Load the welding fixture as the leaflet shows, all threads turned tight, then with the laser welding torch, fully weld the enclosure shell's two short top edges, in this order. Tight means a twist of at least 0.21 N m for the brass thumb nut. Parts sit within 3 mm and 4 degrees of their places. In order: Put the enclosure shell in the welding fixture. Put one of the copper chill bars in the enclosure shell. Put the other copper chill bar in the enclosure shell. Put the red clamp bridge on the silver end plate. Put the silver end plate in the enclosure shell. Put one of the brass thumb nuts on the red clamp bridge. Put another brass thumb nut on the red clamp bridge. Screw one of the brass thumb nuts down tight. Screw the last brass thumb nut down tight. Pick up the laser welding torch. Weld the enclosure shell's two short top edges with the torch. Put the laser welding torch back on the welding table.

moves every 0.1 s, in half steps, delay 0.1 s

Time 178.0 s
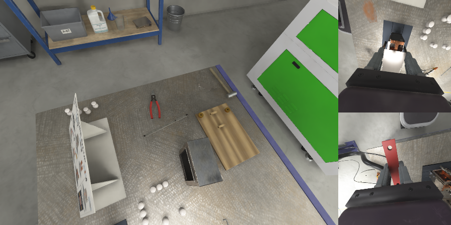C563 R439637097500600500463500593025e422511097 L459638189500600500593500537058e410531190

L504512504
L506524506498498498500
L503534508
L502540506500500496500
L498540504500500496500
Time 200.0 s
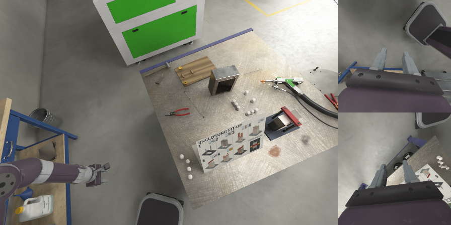C563 R575675194500600501404500527044e530567179 L386704256500600500524500403044e387577246

B532548497
B535552497
B537556497
B539559497
B540561496
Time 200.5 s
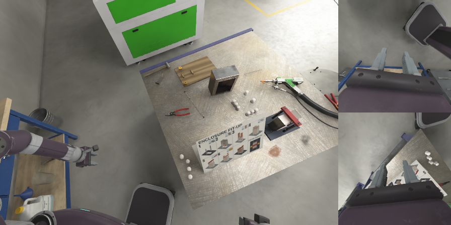C563 R551675218500600501404500529044e504567205 L363704282500600500523500403044e362577274

B541562496
B542562496
B542562496
B541562496
B540561497
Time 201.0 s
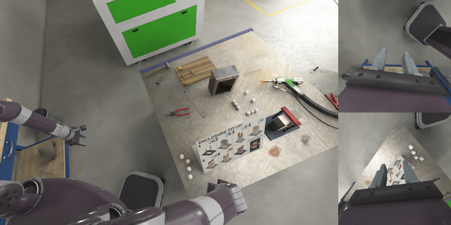C563 R525675244500600501405500530044e478567231 L338704311499600500521500402044e337577302

B539558497
B537555497
B534551497
B531547497
B528543497
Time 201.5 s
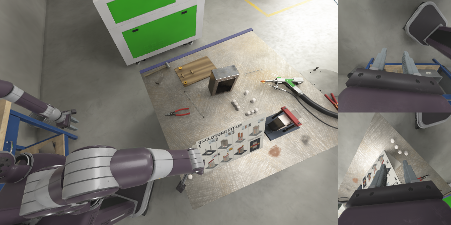C563 R502675267500600501405500531044e455567255 L316704336500600500520500402044e315577327

B525538498
B521532498
B517525499
B513519499
B508512499
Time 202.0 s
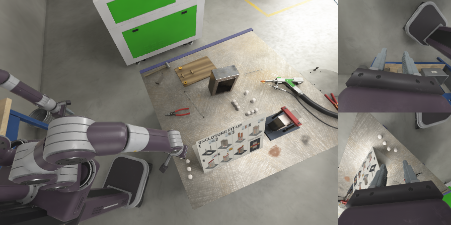C563 R490675280500600501405500531044e443567268 L303704350500600500520500402044e303577341

B504506499
B508505501
B520509504
B533516507
B542520509
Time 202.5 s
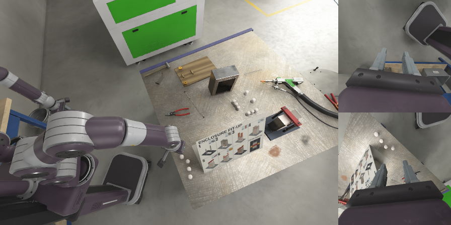C563 R488675288500600502405499531044e440567278 L301703357499600501521501402044e299577350

B544521510
B537518508
B523511505
B510504502
B507499503
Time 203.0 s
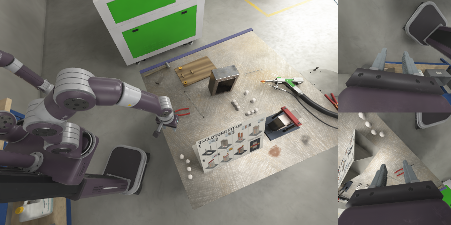C563 R482675311500600500404500528044e436567297 L294704376500600499523499403044e293577365

B513498505
B523498509
B532498512
B540497515
B547496518
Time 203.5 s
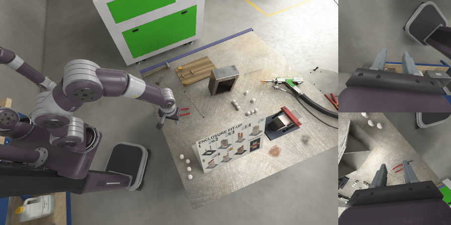C563 R485675328500600501403500525044e439567313 L295704386500600500526500404044e294577377

B553496520
B558496522
B562495524
B566495525
B569495526
